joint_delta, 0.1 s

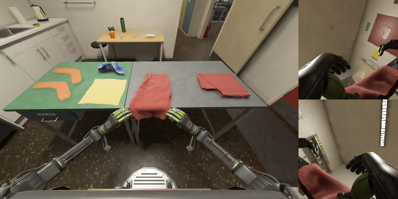R joints 6 37 -34 82 -4 60 23, 435 -124 800, 64 75 -18, -12 32 94, 61, tips 15 9 125, 21 85 125, 4 85 125, -13 85 121, -27 87 109. L joints 9 41 -40 82 2 60 20, 434 128 802, 63 -75 -18, 12 33 -94, 61, tips 15 -9 124, 21 -85 125, 4 -85 126, -13 -86 122, -28 -88 109. Torso joints 361. Base. Head 0 48. Camera 99 0 1328, 67 0 -74, 0 -100 0

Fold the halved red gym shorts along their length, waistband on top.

R540496487428464595479506t500496500i500504500m500504500r500504500l500501500 L538491485431458585486507t500504500i500496500m500496500r500497500l501500500 B500500500
